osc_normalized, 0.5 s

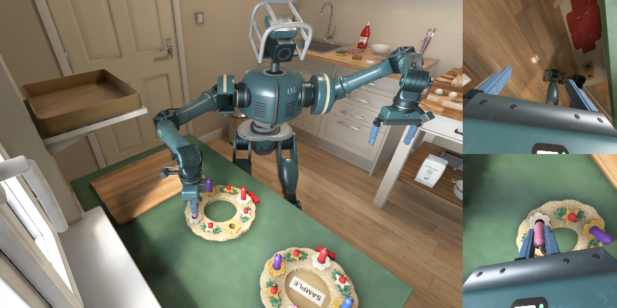R 552 -314 76, 0 0 -100, -100 -3 0, 19. L 408 349 236, 0 0 -100, 0 -100 0, 110. Base. Camera 1138 -190 705, -82 0 -58, 0 100 -1

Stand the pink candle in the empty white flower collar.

[-0.001, 0.005, -0.086, 0.000, 0.000, 0.000, 0.80, 0.000, 0.000, 0.000, 0.000, 0.000, 0.000, -1.00, 0.000, 0.000, 0.000]
